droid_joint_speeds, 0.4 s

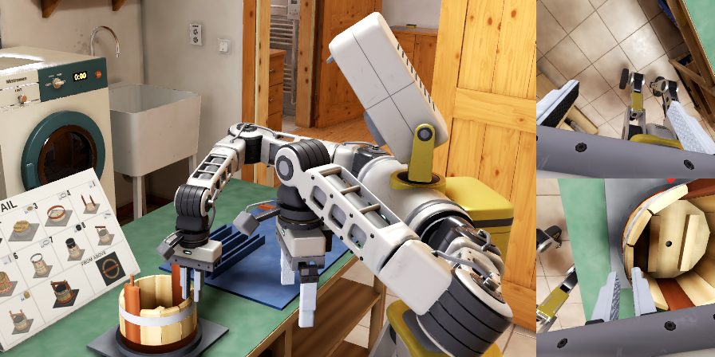R joints 97 32 -101 97 -86 82 4, 459 -118 955, 2 -1 -100, 87 -50 2, 16. L joints 117 62 -82 118 -63 111 -118, 330 248 1151, 0 0 -100, 0 -100 0, 110. Torso joints 420. Base. Camera 537 1050 1638, -18 -92 -34, -98 19 2

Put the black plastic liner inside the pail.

[0.13, 0.16, 0.00, 0.19, 0.07, 0.08, 0.18, 0.85, 0.00, 0.00, 0.00, 0.01, 0.00, 0.00, 0.01, 0.00, 0.002, 0.000, 0.000, 0.000]
